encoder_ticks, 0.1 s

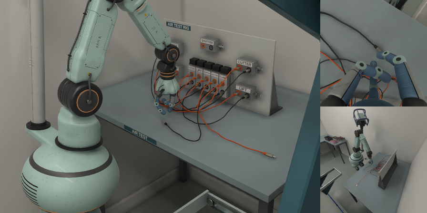R joints 6 10 129 5 32 -95, 341 -29 62, 1 3 -100, 9 100 3, 25, tips 0 29 102, 14 8 147, -15 8 146. Torso joints 249. Base. Camera -644 -1115 778, 59 68 -43, 74 -67 -4
2114,2159,3514,2104,2416,970,25,0,29,102,14,8,147,-15,8,146,249,0,0,2048

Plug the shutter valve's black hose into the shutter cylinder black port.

2117,2166,3532,2108,2388,1053,26,0,29,102,15,8,147,-14,8,147,249,0,0,2048
